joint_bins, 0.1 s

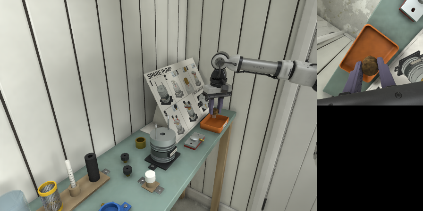R joints 81 98 -82 105 -80 95 -126, 671 -226 77, 0 0 -100, 48 87 0, 29. Torso joints 525. Camera 276 469 445, 68 -61 -41, -67 -74 -2

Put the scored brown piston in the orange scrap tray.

128 126 125 129 125 126 128 47 128
